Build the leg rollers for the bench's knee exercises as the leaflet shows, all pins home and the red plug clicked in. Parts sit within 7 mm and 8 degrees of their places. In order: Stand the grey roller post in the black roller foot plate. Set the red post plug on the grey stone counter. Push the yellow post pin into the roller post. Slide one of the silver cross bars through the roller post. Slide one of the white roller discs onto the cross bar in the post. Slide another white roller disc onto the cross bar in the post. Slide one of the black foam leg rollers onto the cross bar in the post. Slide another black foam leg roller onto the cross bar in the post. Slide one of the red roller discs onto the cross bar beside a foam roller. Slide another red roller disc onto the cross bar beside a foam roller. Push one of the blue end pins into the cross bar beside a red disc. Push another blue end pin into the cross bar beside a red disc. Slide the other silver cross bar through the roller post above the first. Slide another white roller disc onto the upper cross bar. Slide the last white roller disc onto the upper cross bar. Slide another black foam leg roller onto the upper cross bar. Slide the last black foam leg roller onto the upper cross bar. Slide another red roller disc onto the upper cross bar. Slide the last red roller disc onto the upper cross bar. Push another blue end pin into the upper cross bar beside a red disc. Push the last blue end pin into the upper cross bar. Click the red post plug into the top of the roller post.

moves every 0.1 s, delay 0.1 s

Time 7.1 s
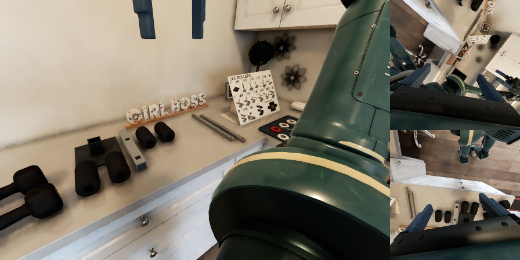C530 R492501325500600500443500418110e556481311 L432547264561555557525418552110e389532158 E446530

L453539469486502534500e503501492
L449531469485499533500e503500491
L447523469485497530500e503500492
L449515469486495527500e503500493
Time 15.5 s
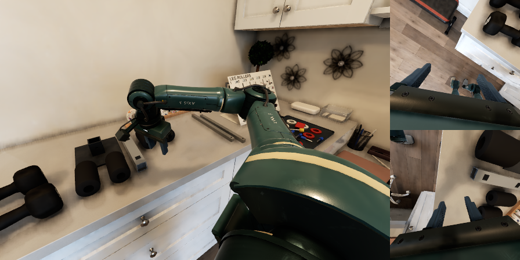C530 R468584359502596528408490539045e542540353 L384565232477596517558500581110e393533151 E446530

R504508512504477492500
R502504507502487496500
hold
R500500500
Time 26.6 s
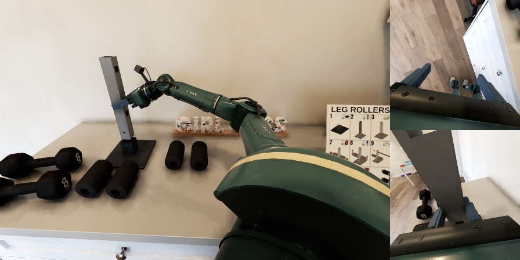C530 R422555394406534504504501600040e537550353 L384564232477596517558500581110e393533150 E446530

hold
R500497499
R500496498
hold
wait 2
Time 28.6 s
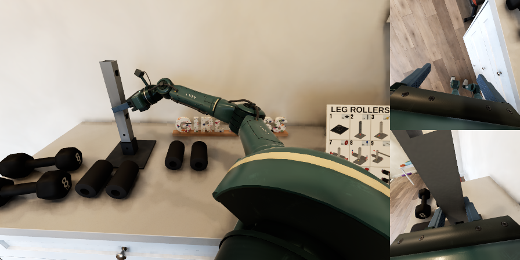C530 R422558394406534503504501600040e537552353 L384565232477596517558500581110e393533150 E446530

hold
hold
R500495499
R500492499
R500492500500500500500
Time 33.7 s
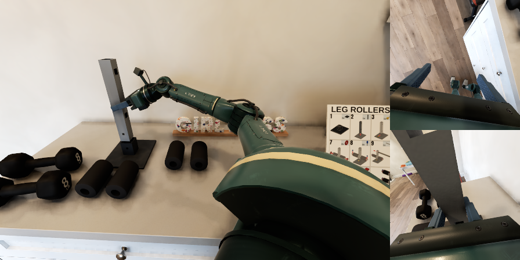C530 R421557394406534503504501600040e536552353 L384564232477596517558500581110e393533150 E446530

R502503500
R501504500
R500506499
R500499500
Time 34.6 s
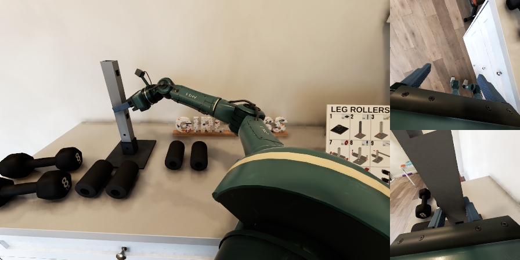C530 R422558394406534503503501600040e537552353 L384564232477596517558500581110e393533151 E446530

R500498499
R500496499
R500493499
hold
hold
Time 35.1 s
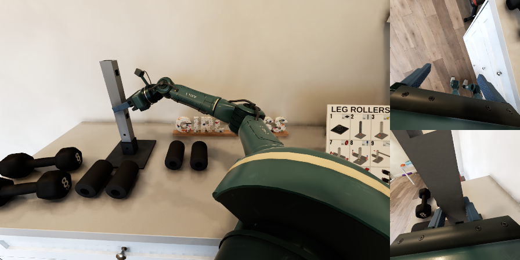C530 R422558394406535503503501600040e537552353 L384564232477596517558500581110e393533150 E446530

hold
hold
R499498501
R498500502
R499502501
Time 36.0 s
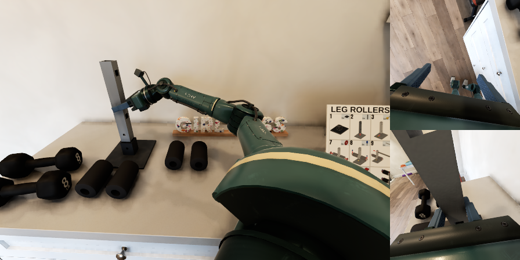C530 R421558395406534503503501600040e536553353 L384564232477596517558500581110e392533151 E446530

hold
hold
hold
hold
hold
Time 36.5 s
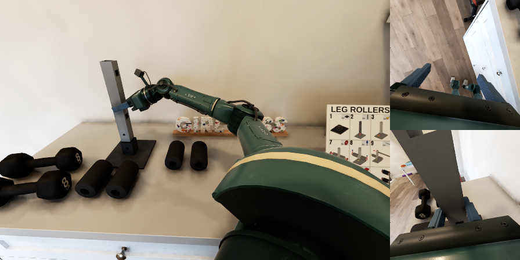C530 R421558394406534503503501600040e536553353 L384564232477596517558500581110e393533151 E446530

R500496500
R500494500
R500493500
hold
R501496499
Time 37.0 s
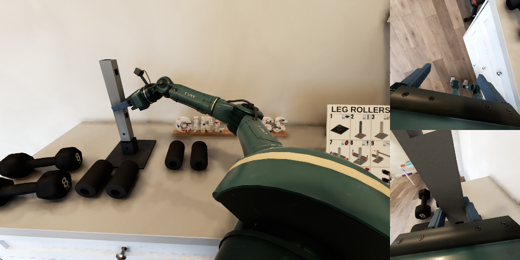C530 R421557394406534503503501600040e535552353 L384564232477596517558500581110e393533150 E446530

hold
hold
R501499498
R501501497
R501503498
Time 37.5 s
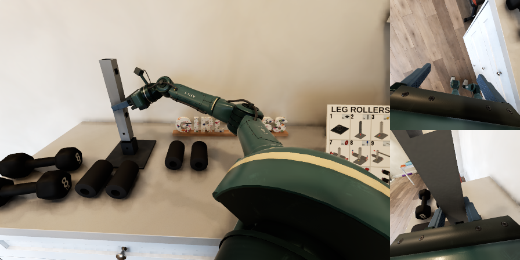C530 R421557394406534503503501600040e536552353 L384564232477596517558500581110e393533150 E446530

R501503499500499500500
R501504499
R500506499500500499500
R500499500500500500500
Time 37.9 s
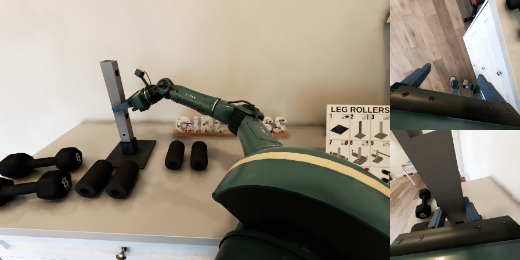C530 R422558394406533502503501600040e536553353 L384564232477596517558500581110e392533151 E446530

hold
hold
hold
hold
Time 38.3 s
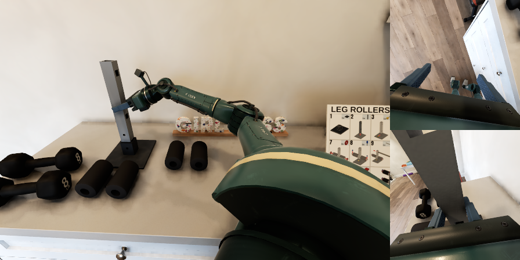C530 R422558394406534502503501600040e536553353 L384564232477596517558500581110e393533151 E446530

hold
R500496500500500499500
R500494500
R500493499
hold
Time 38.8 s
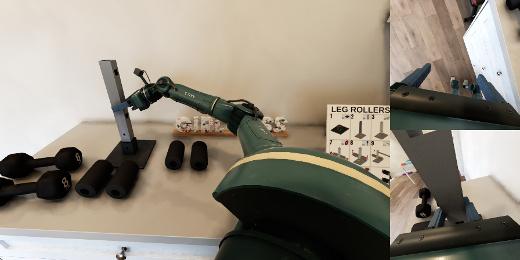C530 R421558394406535502502501600040e536552353 L384564232477596517558500581110e393533150 E446530

hold
hold
R501497500
R502499502500501501500
R502501503
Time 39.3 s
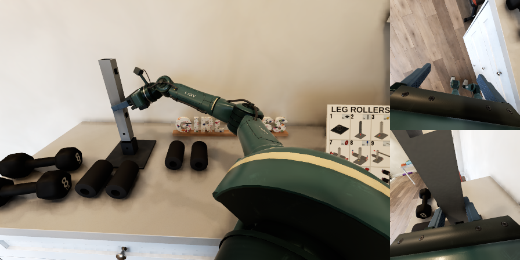C530 R421557394406535502503501600040e536552353 L384564232477596517558500581110e393533150 E446530

R502502502
R501503500500500501500
R501504499
R500506499
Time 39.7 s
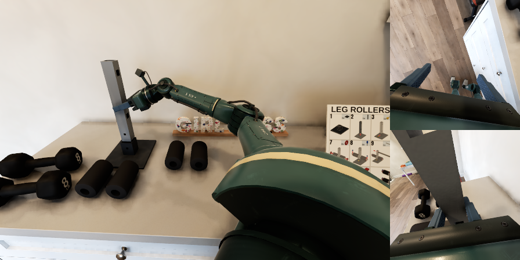C530 R422558395406533503504501600040e536553353 L384564232477596517558500581110e393533151 E446530

R500499500500500500500
hold
hold
hold
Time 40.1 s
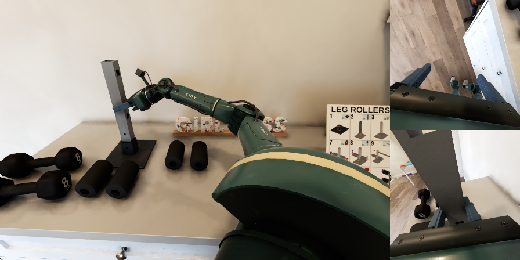C530 R422558395406533503503501600040e536553353 L384565232477596517558500581110e393533150 E446530

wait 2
R500496499
R500494499500500500500
R500493499
hold
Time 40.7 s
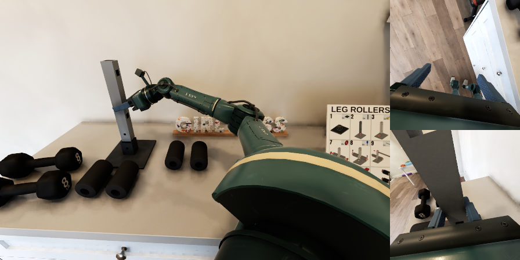C530 R422558395406534503504501600040e536552353 L384564232477596517558500581110e393533150 E446530

hold
hold
R501497498
R501498496
R501498495
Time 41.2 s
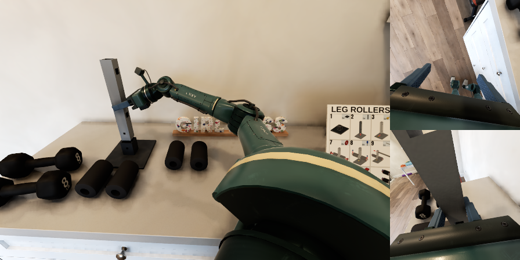C530 R422557394406534503504501600040e536552353 L384564232477596517558500581110e393533150 E446530

R501500496499500500500
R501502498
R501504499
R501503499
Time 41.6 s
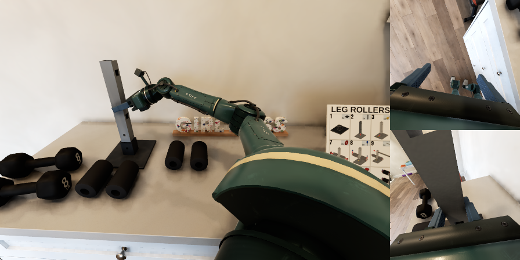C530 R422558393406534503504502600040e537552353 L384564232477596517558500581110e393533150 E446530

R501503499
R501503499
R500503500
hold
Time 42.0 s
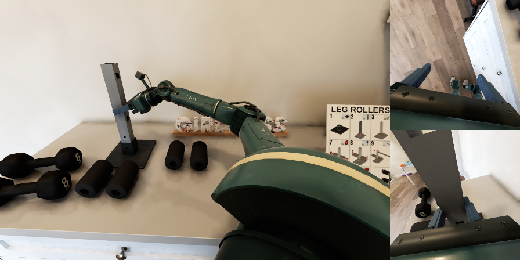C530 R422560393406534503504501600040e537553353 L384564232477596517558500581110e393533150 E446530

hold
hold
R501503498501500501500
R501510498
R501517499
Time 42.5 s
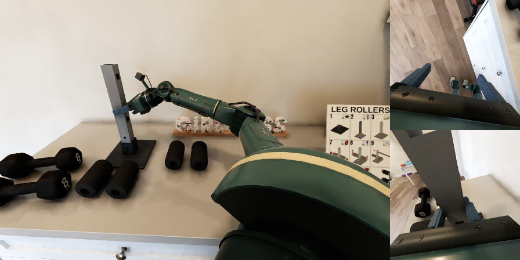C530 R422561393406534503504501600040e537554353 L384564232477596517558500581110e393533150 E446530

R501520499
R501520499
R501515499
R501509499
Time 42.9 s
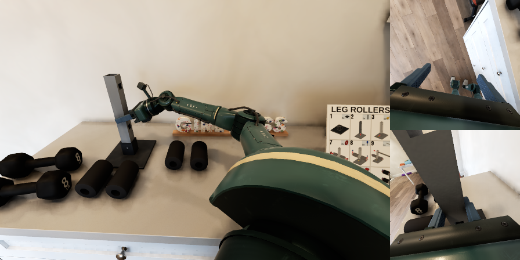C530 R422570393406534503504501600040e538557352 L384564232477596517558500581110e393533150 E446530

R500505499
R500502499500499500500
R500500499
R501500500500500500500
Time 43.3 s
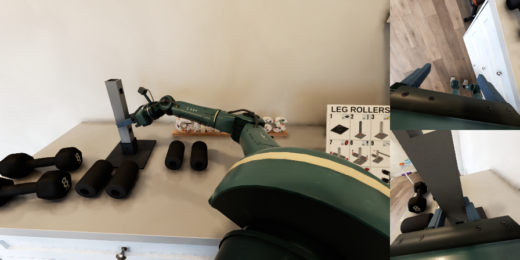C530 R422574393406534503503501600040e538559352 L384564232477596517558500581110e393533150 E446530

hold
hold
R500501500500500499516
hold
hold
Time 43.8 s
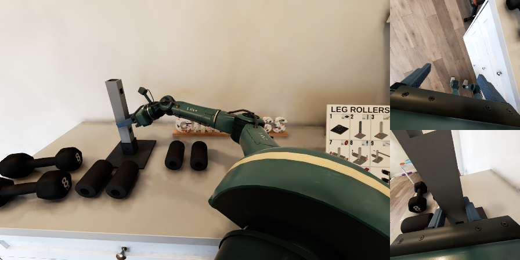C530 R422574393406534503503501600040e538559352 L384564232477596517558500581110e393533151 E446530

R500502499500500500500
hold
hold
R507498500
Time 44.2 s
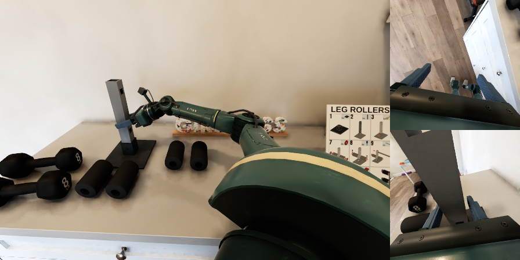C530 R422574393406534503503501600056e538559352 L384564232477596517558500581110e392533151 E446530

R519494500
R528490499
R531488498
R526489489498503495500
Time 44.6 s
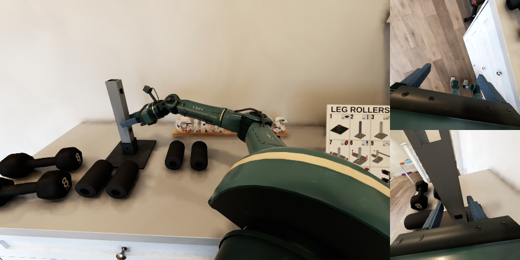C530 R429572393406534503503501600056e544557351 L384564232477596517558500581110e392533151 E446530

R519493476496507488500
R513495465494509483500
R511497459493512480500
R511497457492514478500
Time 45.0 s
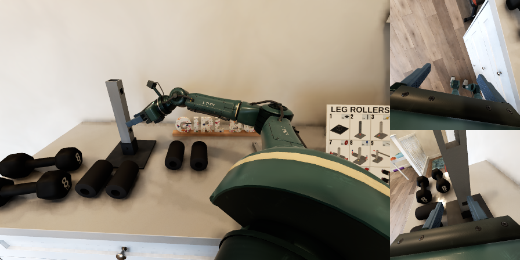C530 R438568384412548508511504599056e554550349 L384564232477596517558500581110e392533151 E446530

R512496453491515477500e490488505
R514494447490516474500e477488509
R515493442490517472500e463486510 Le500500500
R516493441490517472500e454482509
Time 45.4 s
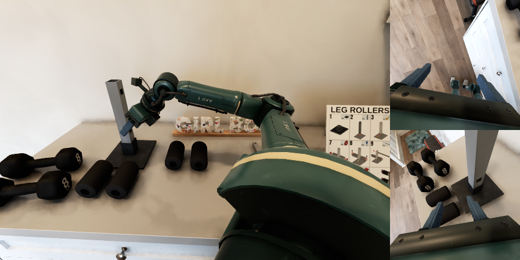C530 R443567363436575517534508594056e551545351 L384565232477596517558500581110e392533151 E446530

R515494447491515474500e455481507
R512494458493512479500e460482503
R508496472495508486500
R504499487
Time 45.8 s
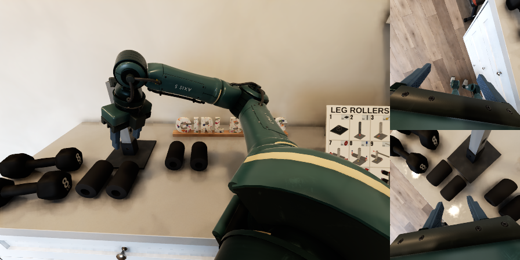C530 R450565342471594518556501583056e534538353 L384565232477596517558500581110e393533151 E446530

hold
hold
hold
hold
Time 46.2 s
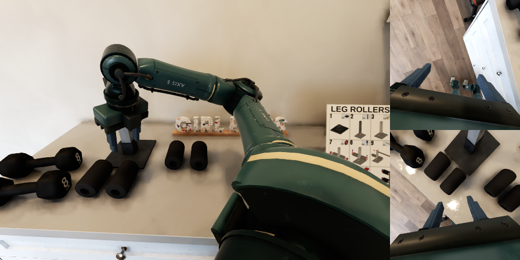C530 R451564339477596517558500581056e531536353 L384564232477596517558500581110e392533151 E446530

hold
R499502500
hold
R499501500
hold
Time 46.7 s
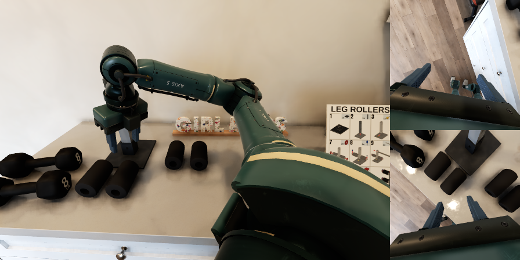C530 R451564339477596517558500581056e531536353 L384564232477596517558500581110e393533151 E446530

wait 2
B500500495
B500499486
B499499476
B499498467
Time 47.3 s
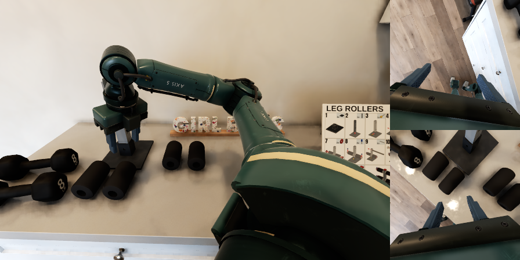C530 R451564339477596517558500581056e529536354 L384564232477596517558500581110e393533150 E446530

B499498458
B498497448
B498497441
B498496434
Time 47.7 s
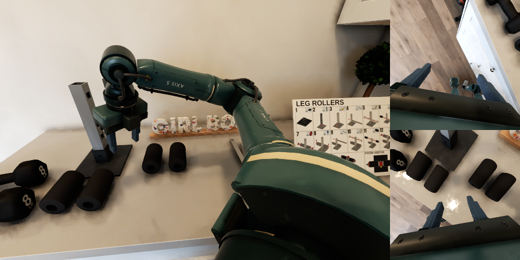C530 R451564339477596517558500581056e528536354 L384564232477596517558500581110e394533148 E446530

B498496429
B497496425
B497496422
B497496419
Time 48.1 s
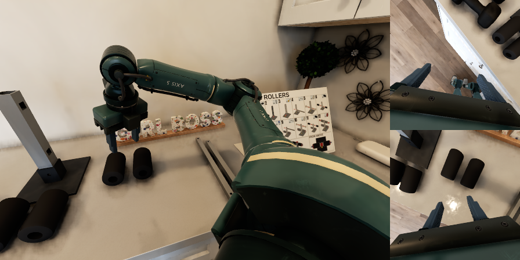C530 R451564339477596517558500581056e527536354 L384564232477596517558500581110e394533147 E446530

B497496416
B497495416
B498495418
B498496420
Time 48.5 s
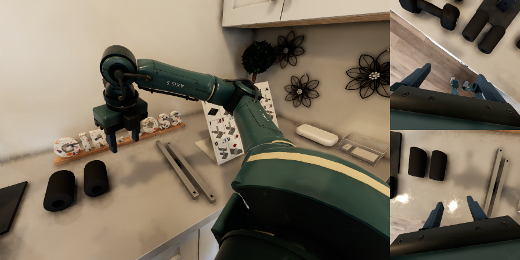C530 R450564339476596517558500581056e531536353 L384564232477596517558500581110e392533151 E446530

B497497426
B497496431
B498496436
B499497442
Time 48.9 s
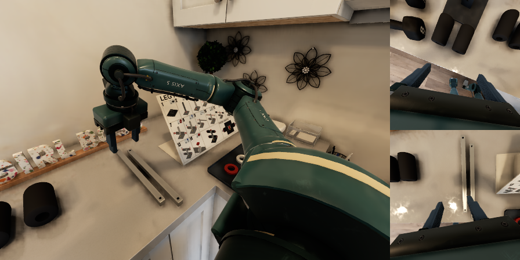C530 R450564339476596517558500581056e527536354 L384564232477596517558500581110e394533148 E446530

B499498450
B499498459
B499498467
B499498477
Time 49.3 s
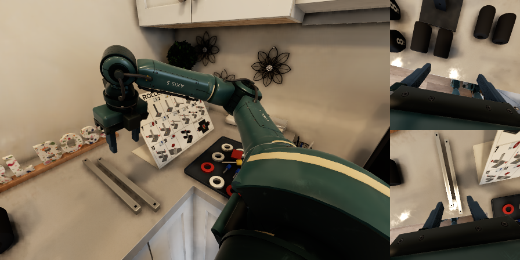C530 R450564339476596517558500581056e529536354 L384564232477596517558500581110e393533149 E446530

B499499488
B500500495
B500500493
B501499484
